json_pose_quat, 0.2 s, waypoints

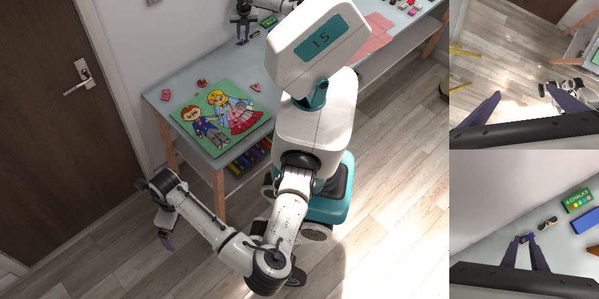R 444 -693 50, 6 -16 -99, -95 -33 0, 27. L 349 404 267, 0 0 -100, 0 -100 0, 128. Base. Camera 84 754 1304, 17 -52 -84, -96 -28 -2
{"right": {"position": [0.444, -0.693, 0.050], "rotation": [0.049, 0.811, -0.578, 0.069], "gripper": 0.027}, "left": {"position": [0.349, 0.404, 0.267], "rotation": [0.000, 1.000, 0.000, 0.000], "gripper": 0.128}, "base": [0.000, 0.000, 0.000]}

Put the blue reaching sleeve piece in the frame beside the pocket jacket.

{"right": {"position": [0.445, -0.692, 0.049], "rotation": [0.050, 0.808, -0.583, 0.069]}, "base": [0.000, 0.000, -0.001]}
